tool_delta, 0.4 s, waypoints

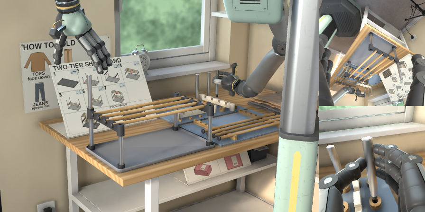R 288 537 2255, -43 1 90, 90 0 43, 9, tips 0 -17 144, 23 10 146, 0 10 147, -23 11 146. L -209 262 1274, 12 96 24, -90 0 43, 126, tips 0 76 145, 23 -74 147, 0 -74 147, -23 -74 147. Base. Camera 666, 0 29 96, 100 -1 0

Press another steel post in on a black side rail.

R585469482519501504491t500530483i500484492m500482492r500483492 L500499500
